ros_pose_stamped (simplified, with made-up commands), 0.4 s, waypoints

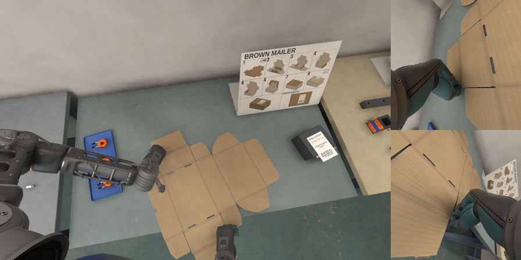R 170 -148 792, 17 -44 -88, 84 54 -10, 0, tips 13 38 123, 22 46 124, 4 49 125, -12 49 121. L 308 278 797, -5 46 -89, -99 9 10, 0, tips 13 -38 124, 21 -47 125, 4 -49 125, -13 -51 122. Base. Head 26 69. Camera 210 24 1639, 33 16 -93, 44 -90 0
right_pose: {position: {x: 0.1699, y: -0.1475, z: 0.7919}, orientation: {x: 0.454, y: 0.858, z: -0.156, w: 0.184}}
right_gripper: {position: 0.0000}
right_thumb: {thumb_x: 0.0129, thumb_y: 0.0377, thumb_z: 0.1234}
right_index: {index_x: 0.0220, index_y: 0.0463, index_z: 0.1242}
right_middle: {middle_x: 0.0042, middle_y: 0.0485, middle_z: 0.1249}
right_ring: {ring_x: -0.0123, ring_y: 0.0486, ring_z: 0.1214}
left_pose: {position: {x: 0.3081, y: 0.2780, z: 0.7968}, orientation: {x: -0.647, y: 0.724, z: 0.194, w: 0.139}}
left_gripper: {position: 0.0000}
left_thumb: {thumb_x: 0.0133, thumb_y: -0.0384, thumb_z: 0.1236}
left_index: {index_x: 0.0215, index_y: -0.0473, index_z: 0.1246}
left_middle: {middle_x: 0.0041, middle_y: -0.0489, middle_z: 0.1247}
left_ring: {ring_x: -0.0125, ring_y: -0.0509, ring_z: 0.1216}
base: {forward: 0.0000, left: 0.0000, turn_left: 0.000}
head: {pan: 0.452, tilt: 1.199}

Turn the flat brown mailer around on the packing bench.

right_pose: {position: {x: 0.1366, y: -0.1085, z: 0.7915}, orientation: {x: 0.376, y: 0.894, z: -0.139, w: 0.197}}
right_thumb: {thumb_x: 0.0132, thumb_y: 0.0404, thumb_z: 0.1228}
right_index: {index_x: 0.0220, index_y: 0.0509, index_z: 0.1255}
right_middle: {middle_x: 0.0042, middle_y: 0.0487, middle_z: 0.1248}
right_ring: {ring_x: -0.0123, ring_y: 0.0510, ring_z: 0.1215}
left_pose: {position: {x: 0.3915, y: 0.2551, z: 0.7976}, orientation: {x: -0.624, y: 0.743, z: 0.190, w: 0.148}}
left_thumb: {thumb_x: 0.0142, thumb_y: -0.0414, thumb_z: 0.1228}
left_index: {index_x: 0.0220, index_y: -0.0506, index_z: 0.1253}
left_middle: {middle_x: 0.0043, middle_y: -0.0490, middle_z: 0.1245}
left_ring: {ring_x: -0.0125, ring_y: -0.0508, ring_z: 0.1208}
base: {forward: 0.0000, left: -0.0001, turn_left: 0.000}
